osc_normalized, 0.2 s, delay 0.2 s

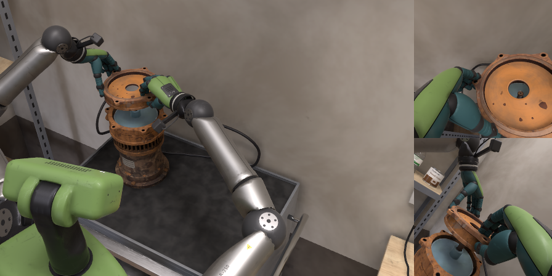R 503 326 341, 6 70 -72, 6 71 70, 16, tips 15 35 123, 20 64 126, 4 66 126, -12 67 121, -27 61 109. L 477 470 338, 13 -29 -95, -86 -50 3, 93, tips 15 8 124, 22 -105 124, 2 -95 126, -12 -100 122, -28 -99 105. Camera -129 -533 1124, 53 53 -66, 71 -71 1

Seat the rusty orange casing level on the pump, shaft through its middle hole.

[0.000, -0.002, -0.002, 0.000, -0.001, -0.005, 0.99, 0.000, 0.000, 0.000, 0.000, 0.000, 0.000, 0.000, 0.000, 0.000, 0.000, 0.000, 0.000, 0.000, 0.000, 0.000, 0.000, -0.001, -0.002, 0.000, 0.000, 0.000, -0.62, 0.000, -0.019, -0.006, 0.007, 0.015, 0.000, -0.006, 0.005, -0.005, 0.000, 0.000, 0.000, 0.000, 0.000, 0.000]
